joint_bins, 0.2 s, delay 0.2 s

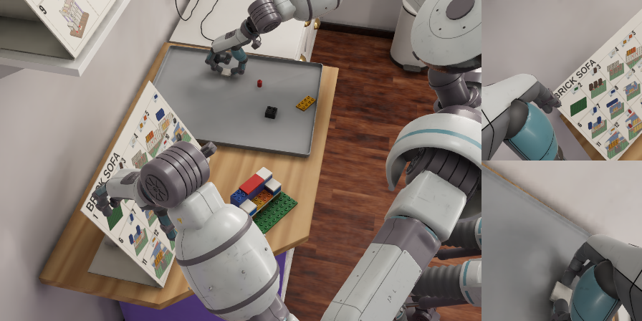R joints 131 48 -105 102 63 -52 51, 837 -165 11, -1 1 -100, 97 25 -1, 12, tips 25 33 134, 26 79 136, 9 53 89. L joints 53 75 27 108 79 -100 12, 579 605 302, 0 0 -100, -100 0 0, 119, tips 21 14 152, 30 -130 154, 6 -130 154. Torso joints 292. Base. Camera 107 1064 1183, 32 -58 -75, -87 -49 1

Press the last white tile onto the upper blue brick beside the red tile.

130 128 130 128 131 125 126 0 128 128 128 128 128 128 128 128 127 128 128 128 128 128 128 128 255 128 128 128 128 128 128 128 128 128 128 128 128 128
